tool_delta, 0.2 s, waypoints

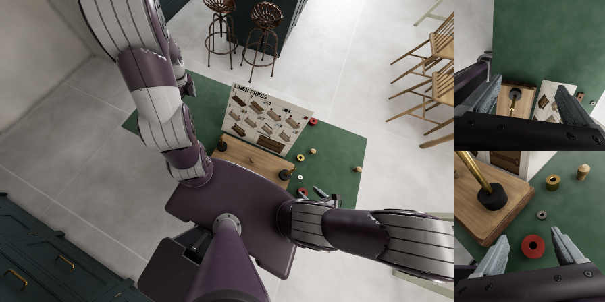R 407 779 80, -25 67 70, 95 1 32, 71. L -177 546 443, 0 100 1, 44 0 90, 92. Base. Camera 856, 0 93 36, 100 0 0

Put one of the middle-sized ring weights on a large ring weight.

R488501516500500500497 L500501500500500500500 B500500500
